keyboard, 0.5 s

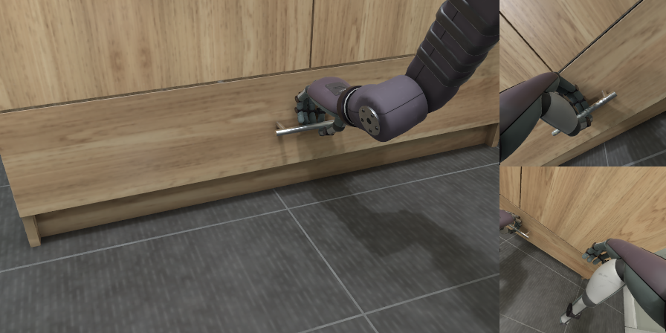R 485 132 770, 0 100 0, -34 0 94, 114, tips 15 -24 137, 21 109 141, 4 109 141, -13 110 136, -28 111 118. L 132 405 839, -21 83 52, 28 56 -78, 7, tips 16 -32 139, 20 -52 139, 4 -55 139, -12 -57 136, -28 -54 120. Camera 476, -1 51 86, 100 1 0

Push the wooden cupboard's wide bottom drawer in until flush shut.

R> s3 L> d19 r56 s55 z40 thumb 0 9 0 index 0 -9 0 middle 0 -6 0 ring 0 -7 0 little 3 -6 -1
